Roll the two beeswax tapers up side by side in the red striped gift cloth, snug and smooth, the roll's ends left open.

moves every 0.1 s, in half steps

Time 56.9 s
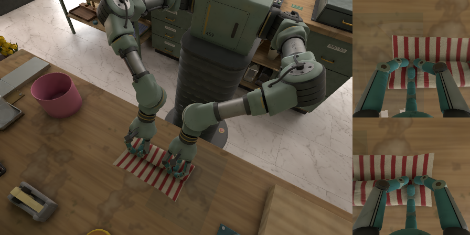C556 R478667325479589460445523580013t500485646i513508646m488506646e461577401 L513667307478589460403477501013t500515646i513492646m488493646e586578336

R487508479496500502500 L488504477496500502500m493497503
R489508484493500505500m490506504 L491502481491500504500m494497503
R492508490489500507500 L494502487487500506500
R494508494486500508500e497520498 L496504491483500509500
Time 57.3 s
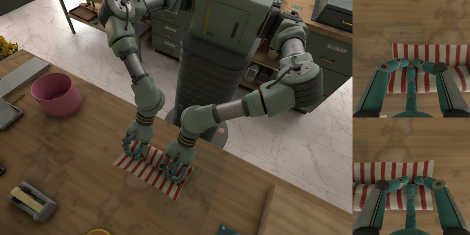C556 R477666321477587456444525579014t500485646i513508646m487506647e462579401 L511667303476586456403475502014t500515646i513492646m486493647e585579336

R497506498485500510500m492506503e493522500 L499502495483500509500
R498506499483500509500 L499500497483500509500
R497506498482500510500m492506503 L499500497483500509500
R497506498483500509500 L500502496483500509500m496496501
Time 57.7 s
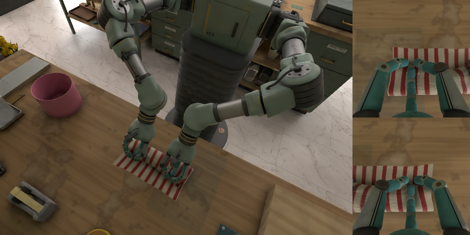C556 R476666320473581448442530576014t500485646i513508646m487507647e461580401 L510666302472580448405470505014t500515646i513492646m486493648e586580336

R497506498483502509500m492506503 L500502496483500509500
R496506500483502509500 L500502496483498509500
R496508500482500510500 L499502495483498509500
R496508500482500510500 L499502495483500509500
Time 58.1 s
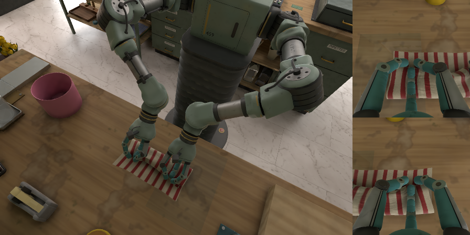C556 R476665319469574441441534573014t500485646i513508646m487506647e460581401 L510665301468574440406466508014t500515646i513492646m488493647e586581336

R497508498483500509500m492507502 L498502496483500509500
R494508494486500508500 L497502494486500508500
R491508488489500507500 L492504486490500506500
R488508481491500507500 L490504478494500503500e487514502
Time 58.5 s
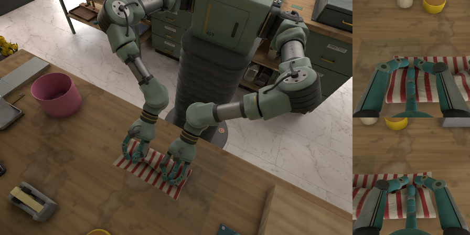C556 R475665317466569436439537571014t500485646i513508646m488507646e460583401 L509665299465568435408463511014t500515646i513492646m488492647e586583335

R485510478 L487506474
R486514476 L487508474m494497501
R485512478497500501500m491507503 L487508474m495497501
R487510479 L488506477
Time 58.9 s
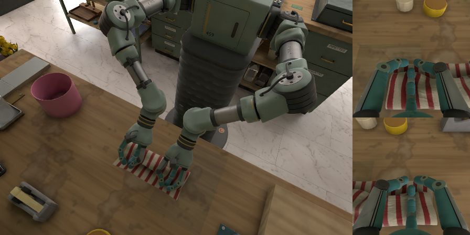C556 R472665313466568435439537570014t500485646i513508646m487508647e461585400 L506666295465567435408463511014t500515646i513492646m487492647e584585336

R486508480 L488502477m495497502
R492494486m492505503 L490490485
R497478498 L496472495
R508470518m495503502 L509464517m498499500
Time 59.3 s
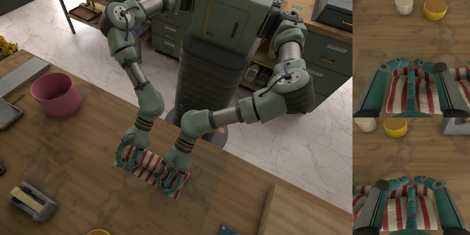C556 R471664310466568435439537570020t500485646i513508646m480513649e462586400 L505664292465568435408463511018t500515646i513492646m482490648e584585336

R517470538m499500500 L520464537m502502499
R522478541m505496498 L523478544m504503498
Rm507495497
Lm503502499
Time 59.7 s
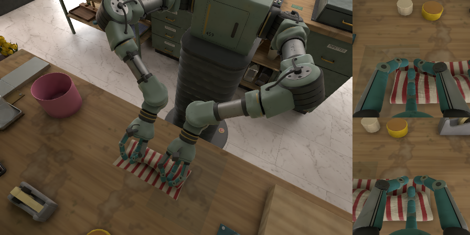C556 R474660316465567434439537570017t500485646i513508646m484510648e460581402 L508660298465567435408462511015t500515646i513492646m486492647e587580336

hold
Rm502498499
hold
hold
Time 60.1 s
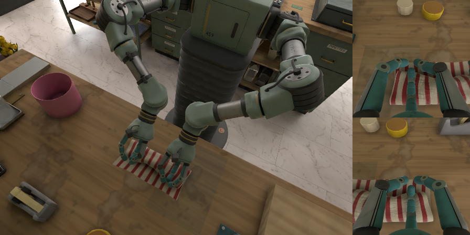C556 R473661315465567434439537570015t500485646i513508646m487508646e460581402 L508661297465567435408463511014t500515646i513492646m487493646e586580336

R506498510510500494500 L506498510509500496500
R507502516520500489500 L508502514519500491500e493486505
R509504519531500483500e509484496 L510506518531500483500e489478507
R510508522536500482500 L510508522535500479500e486482508
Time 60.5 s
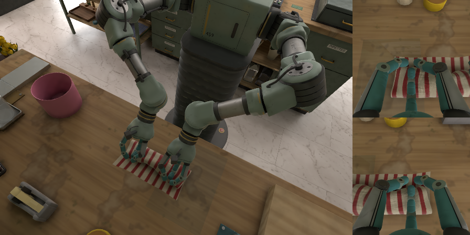C556 R474662318469575441441533574014t500485646i513508646m487507646e460580402 L509662299468574441406466508014t500515646i513492646m487493646e586578336

R513508521537500480500 L512510523538500478500e495502501
R513512521534500481500 L512512523536500482500e498522496
R511518516524500486500 L509518517526500487500
R507522511514500492500 L507522511
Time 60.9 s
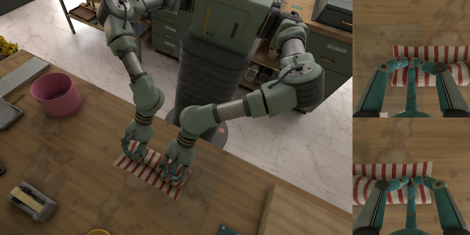C556 R476665321478588459444523580014t500485646i513508646m487507646e461578401 L511665303478589460403477501014t500515646i513492646m487493646e586579336

R505518507 L503516506
R501508505
Rm496502502
Rm494503503 Lm497498502
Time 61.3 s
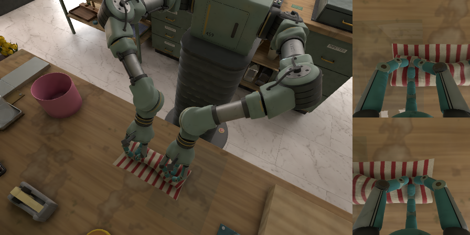C556 R477667322479589460444523580011t500485646i513508646m491505644e462579401 L511667304478589460403477501012t500515646i513492646m489494645e585580336

hold
Rm493504504 Lm496497502
Rm492505504 L501502503
R499504502m491505505 L502502501m494497503
R498506496m490505505 L498504496
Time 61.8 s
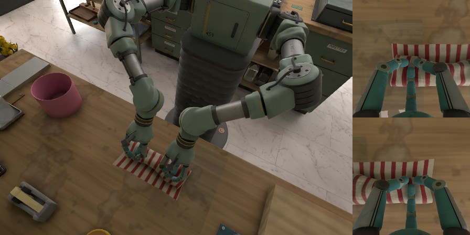C556 R477666321479589460444523580011t500485646i513508646m491506645e462580401 L511667304478589460403477501012t500515646i513492646m490494645e585580336

R494508490m490506505 L495504488
R490510482m489506505 L490506482m493496503
R487510479m488506505 L488508477m492496504
R485512478497500501500 L486508476499500502500
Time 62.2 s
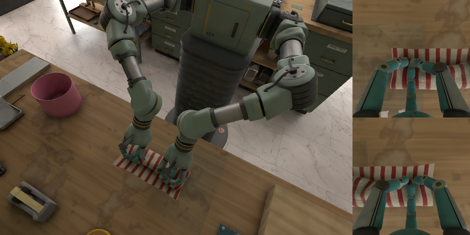C556 R475667318479589460444523580012t500485646i513508646m490506645e463581400 L509667300478589460403477501012t500515646i513492646m490494645e584582336

R487510479496500502500m487507505 L486506476496500502500m491495504
R489510484491500507500m487507505 L491506481491500504500m491495504
R493506489489500507500m487508505 L494504487487500506500
R494506494485500510500m488507505 L498504492483500509500m492496503
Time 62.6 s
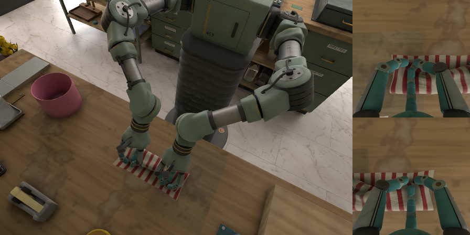C556 R473666315477587456444525579015t500485646i513508646m486508647e464582399 L507667297476586456403475502014t500515646i513492646m486492647e582583337

R495508497483502509500 L499504495483500509500
R495508497482502510500 L499504495483500509500
R497510498482500510500 L500504496483500509500
R497510498482500510500 L500504496482500510500
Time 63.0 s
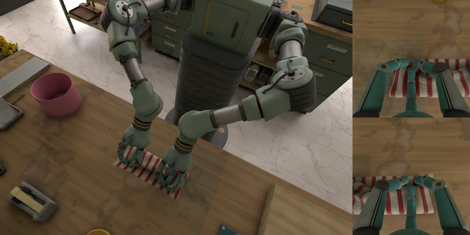C556 R473665314472581448442529576015t500485646i513508646m486508648e463582399 L507666296472581448405470505014t500515646i513492646m486493647e584583336

R497510498482500510500m492505502 L499504497482500510500
R497510498483500509500 L499504497483500509500m494496501
R497510498482500510500 L499504497483500509500
R496510500481500509500 L499504497483500509500
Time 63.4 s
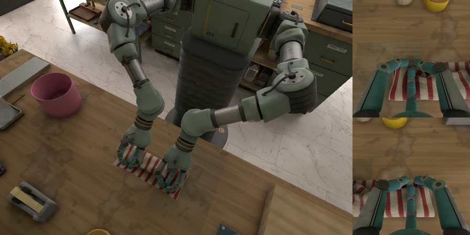C556 R472665313469574441441533573014t500485646i513508646m488507647e462583400 L506665295467573440407465509013t500515646i513492646m488493646e585585336

R495510497481500509500 L498504496483498509500m493496502
R492510493484500507500e506520494 L496504491487498506500m493495503e488516500
R493506489490500506500e510516492 L492502486490500506500e487514502
R493494489m490507502 L492490486m492495503
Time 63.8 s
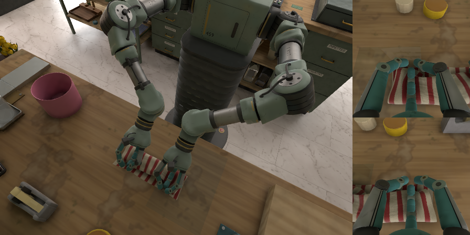C556 R471665311466568435439537570014t500485646i513508646m487507647e462584399 L505665293465568435408463510014t500515646i513492646m487492647e584586336

R495480493m490507502 L496478491
R503474506 L504472505
R510474522m495504501 L512472519m497498501
R512480523m503498499 L512478523m504502498
